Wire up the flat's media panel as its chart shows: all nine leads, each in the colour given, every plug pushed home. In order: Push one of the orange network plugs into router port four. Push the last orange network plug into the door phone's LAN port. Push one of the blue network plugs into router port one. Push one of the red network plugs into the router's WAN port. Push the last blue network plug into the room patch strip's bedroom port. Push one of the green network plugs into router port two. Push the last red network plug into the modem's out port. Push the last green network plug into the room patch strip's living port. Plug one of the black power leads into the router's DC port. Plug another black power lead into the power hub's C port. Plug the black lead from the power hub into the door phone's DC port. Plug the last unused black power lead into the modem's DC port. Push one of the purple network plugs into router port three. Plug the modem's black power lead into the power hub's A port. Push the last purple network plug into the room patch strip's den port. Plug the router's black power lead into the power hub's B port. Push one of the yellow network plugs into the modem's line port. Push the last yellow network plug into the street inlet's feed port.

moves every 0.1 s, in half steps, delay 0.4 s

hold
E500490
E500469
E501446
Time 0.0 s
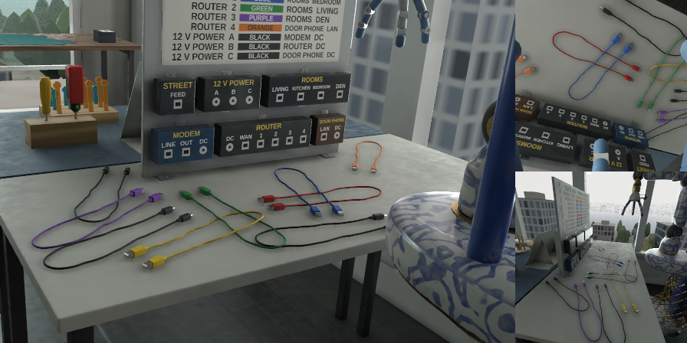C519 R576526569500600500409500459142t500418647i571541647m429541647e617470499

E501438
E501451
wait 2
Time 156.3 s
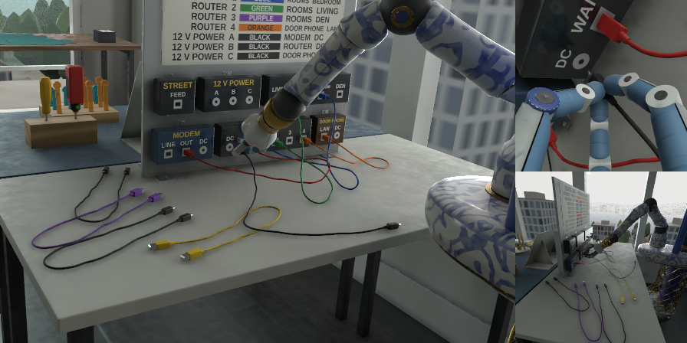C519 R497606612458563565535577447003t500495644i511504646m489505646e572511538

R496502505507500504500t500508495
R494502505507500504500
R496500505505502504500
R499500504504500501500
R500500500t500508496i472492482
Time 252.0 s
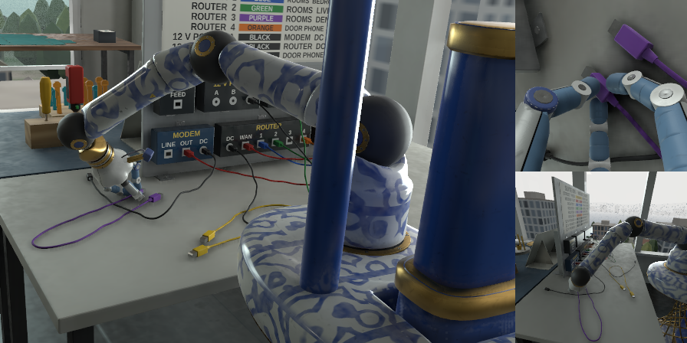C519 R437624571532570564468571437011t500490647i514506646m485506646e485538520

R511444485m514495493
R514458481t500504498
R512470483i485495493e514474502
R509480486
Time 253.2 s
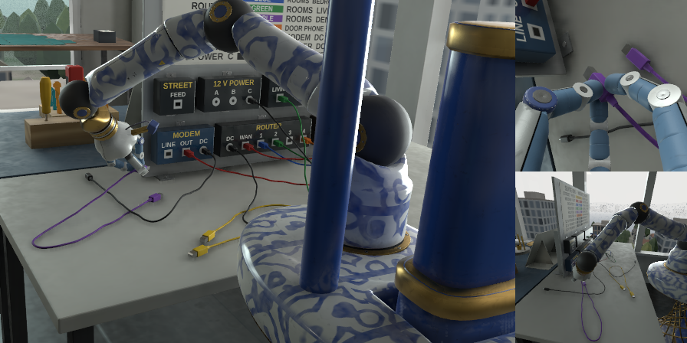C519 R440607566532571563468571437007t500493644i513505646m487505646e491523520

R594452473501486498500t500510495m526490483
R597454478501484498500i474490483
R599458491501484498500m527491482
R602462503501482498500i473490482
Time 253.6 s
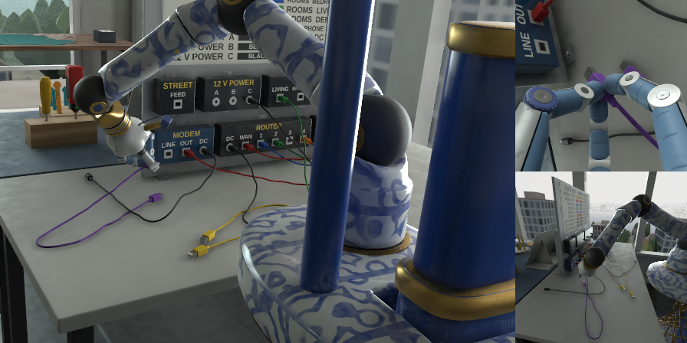C519 R448603563528570565471571436005t500495644i512505646m488504646e498513520

R602470515501480498500
R602478528501480498500e583448461
R598484541501480498500e576460465
R595490551503478499500
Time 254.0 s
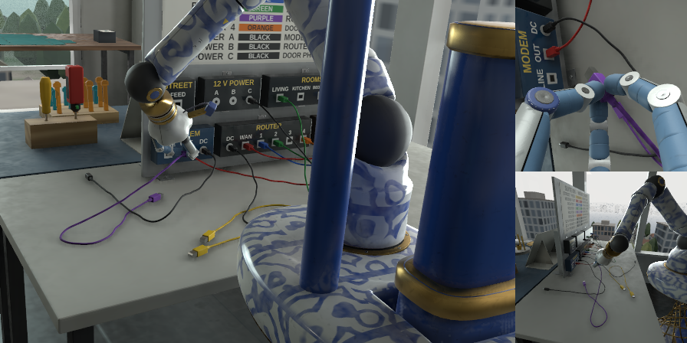C519 R470593559520569569480572434005t500495644i512505646m488504646e516493515

R592494556503476499500
R591494558503476499500t500509495i473491482m528491482
R593494558503476499500
R591494558504476501500
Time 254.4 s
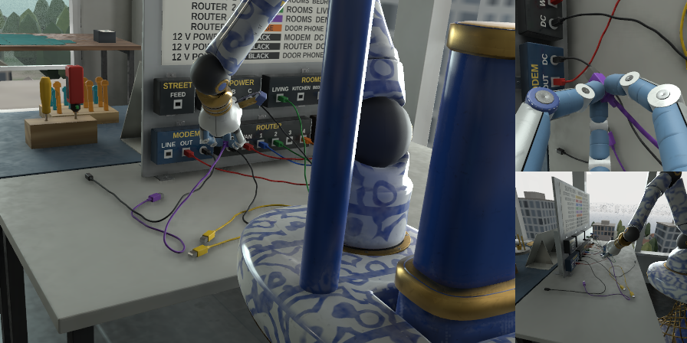C519 R492588565509568572491573432005t500495644i512505646m488505646e534481506

R591494558504476501500t500508495i473492482m527492482
R591494558504476501500
R590494560504476501500e613522514
R590494560504476501500t500507496m528493482e641538513
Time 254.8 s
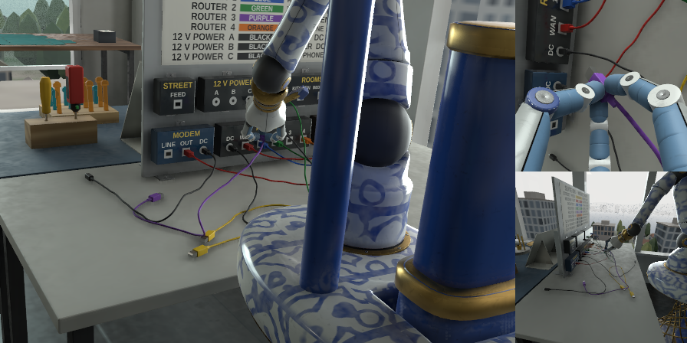C519 R512587578496567574505574433005t500495644i512505646m488505646e546477501

R590492566505478504500
R584498574505480504500
R566512584504480501500
R545524592504482501500
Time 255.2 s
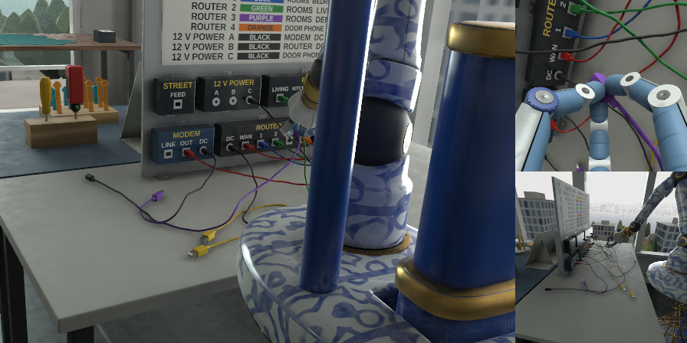C519 R532586590483566573518575436005t500495644i512505646m487505646e565479502

R513538594505484504500t500506497
R484550591503486503500
R462556587504488501500
R452556579504490501500i472492482
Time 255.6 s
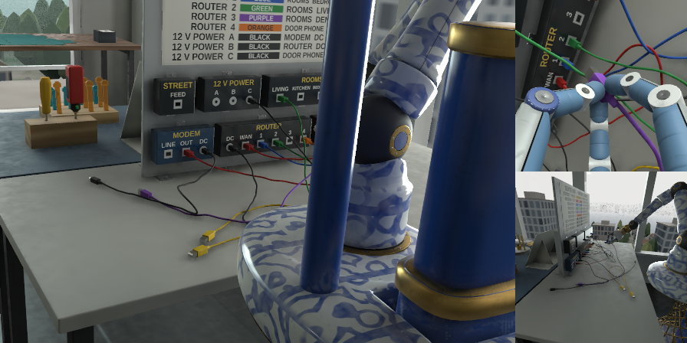C519 R550587606471565570527576441005t500495644i512505646m488505646e591492506

R453548569
R459540556t500506497m529493481
R466530542t500513491i476488484m524489484
R476520528
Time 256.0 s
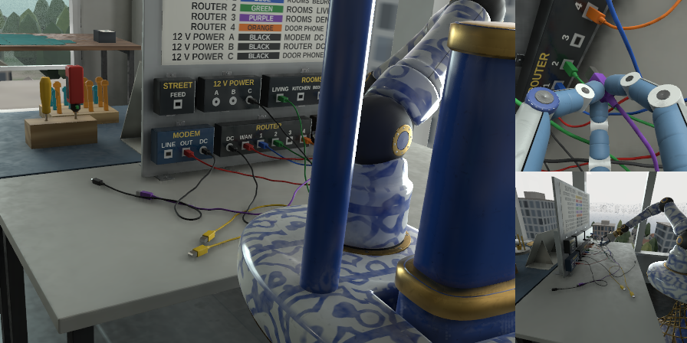C519 R548598625462564567533577445005t500495644i512505646m488505646e598511522

R487508515t500513492
R494502505
hold
hold
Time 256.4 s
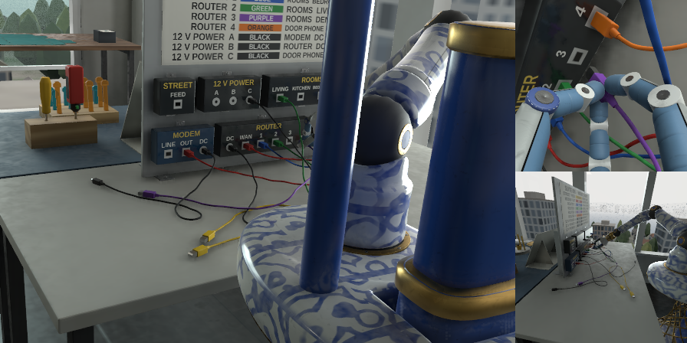C519 R540607638460564566535577447005t500495644i512505646m487504646e592523533

hold
hold
R497498501
hold
hold
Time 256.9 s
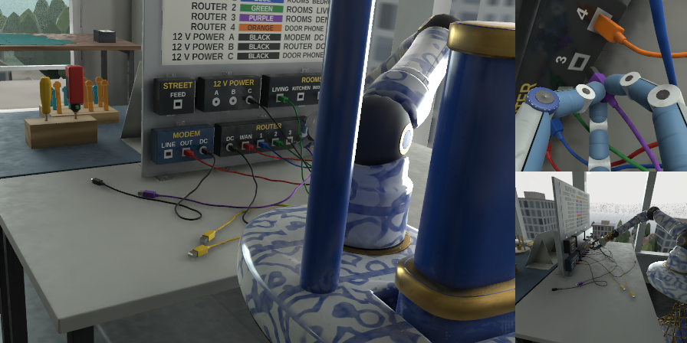C519 R538608639460563567534578447005t500496643i512505646m487504646e590524535

hold
hold
hold
hold
hold
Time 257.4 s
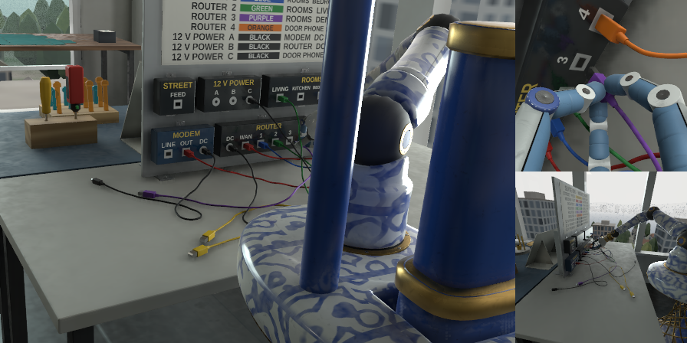C519 R538608640460563567534578447005t500496643i512505646m487504646e590524535

R496500507504494501500
R494498513507490504500
R494498513
R495498511
R493500508
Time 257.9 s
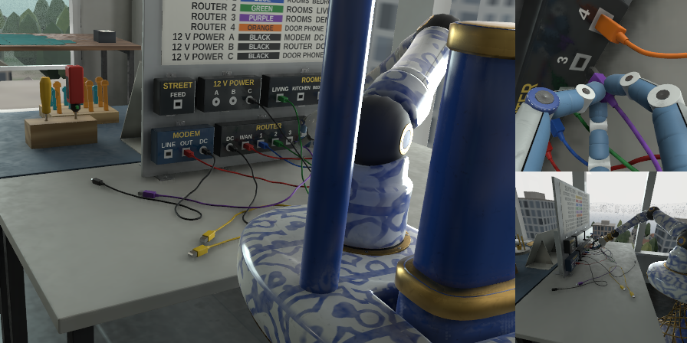C519 R538608640460563567534578448005t500496643i512505646m487504646e590524535

R495500509
R493500508
R493500510
R496500507
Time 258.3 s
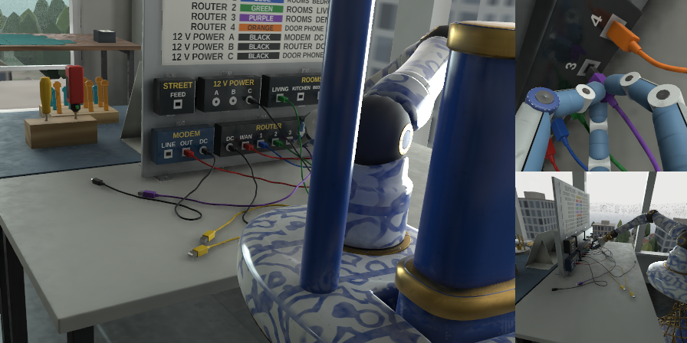C519 R536608643456560567535580451005t500496643i512505646m487504646e592529536

hold
hold
R496500505
R493502508
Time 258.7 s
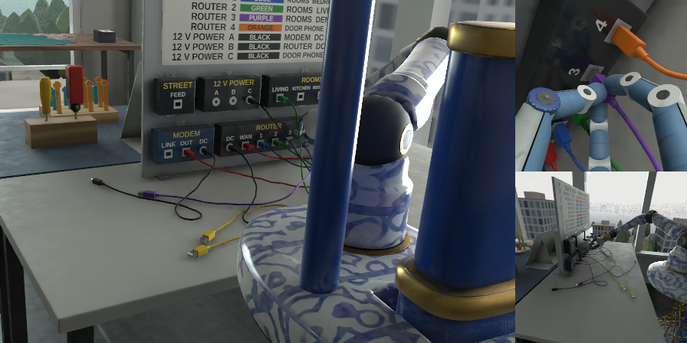C519 R535608644456560567535580451004t500497643i512505646m487505646e591530537

R490502512
R490502512
R490502513t500509494i475488483
R488502517
R488502517
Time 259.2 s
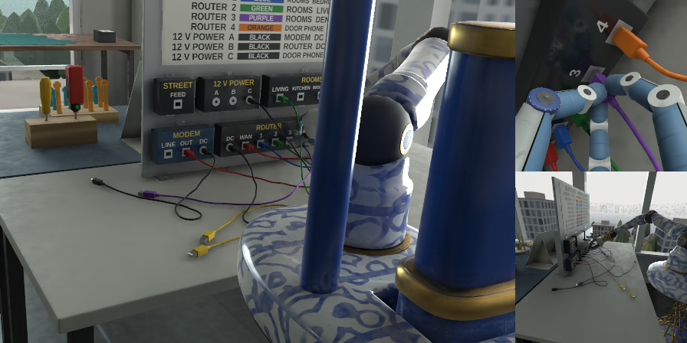C519 R535608645456560567535580451004t500497643i512505646m487505646e590531538

hold
R492500512t500509494i477487484
hold
hold
